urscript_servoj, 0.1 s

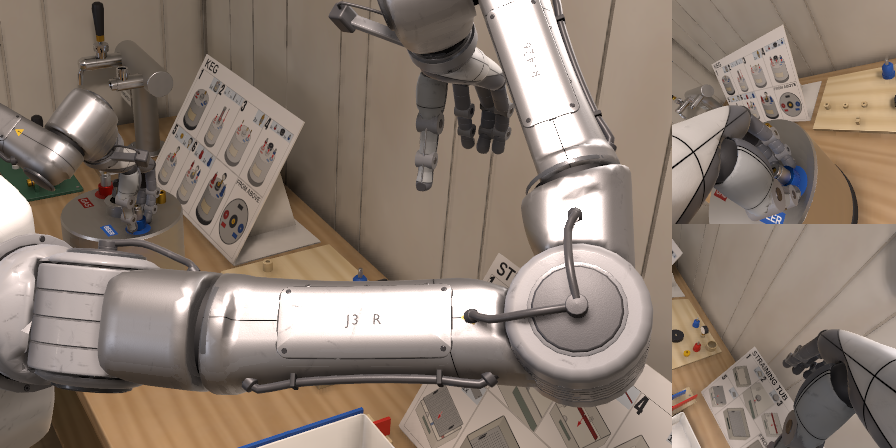R joints 61 86 -16 112 -93 99 -139, 499 -333 539, 0 0 -100, 100 0 0, 104, tips 9 -10 133, 25 112 135, 7 113 135, -11 113 131. L joints 72 69 -90 128 38 -76 107, 605 259 223, -1 0 -100, -95 -32 0, 17, tips 16 -34 134, 25 -67 135, 6 -67 135, -10 -43 67. Torso joints 770. Base. Camera -367 -785 980, 73 50 -48, 58 -82 3
servoj([1.0686, 1.4938, -0.2729, 1.9614, -1.6285, 1.7199, -2.4325]) # right
rq_move(0) # right
set_thumb([0.009, -0.010, 0.133]) # right
set_index([0.025, 0.112, 0.135]) # right
set_middle([0.007, 0.113, 0.135]) # right
set_ring([-0.011, 0.113, 0.131]) # right
servoj([1.2528, 1.2101, -1.5782, 2.2392, 0.6639, -1.3274, 1.8629]) # left
rq_move(213) # left
set_thumb([0.016, -0.034, 0.134]) # left
set_index([0.025, -0.067, 0.135]) # left
set_middle([0.006, -0.067, 0.135]) # left
set_ring([-0.010, -0.043, 0.067]) # left
set_torso([0.770])
set_base([0.000, 0.000, 0.0000])

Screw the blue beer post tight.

servoj([1.0664, 1.4931, -0.2737, 1.9610, -1.6306, 1.7184, -2.4333]) # right
servoj([1.2327, 1.3231, -1.5961, 2.2111, 0.6459, -0.9139, 1.4109]) # left
rq_move(250) # left
set_thumb([0.018, -0.058, 0.125]) # left
set_index([0.024, -0.057, 0.132]) # left
set_middle([0.006, -0.057, 0.131]) # left
set_ring([-0.010, -0.043, 0.064]) # left
set_base([0.000, 0.000, -0.0003])
